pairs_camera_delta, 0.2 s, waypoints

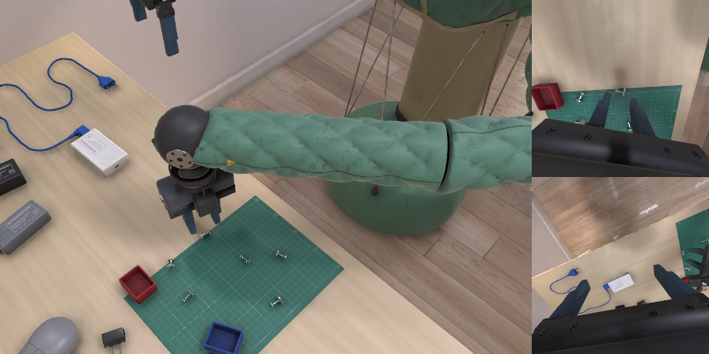R -189 -251 827, 0 62 78, 57 64 -51, 110. L -107 75 830, 1 62 78, 88 -37 29, 33. Camera 744, 0 -63 -78

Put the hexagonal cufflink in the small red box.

R: position x=+0 y=+0 z=+0 rotation rx=-0.1 ry=+0.0 rz=+0.0 | L: position x=-2 y=+0 z=+1 rotation rx=-0.1 ry=-0.3 rz=-0.2
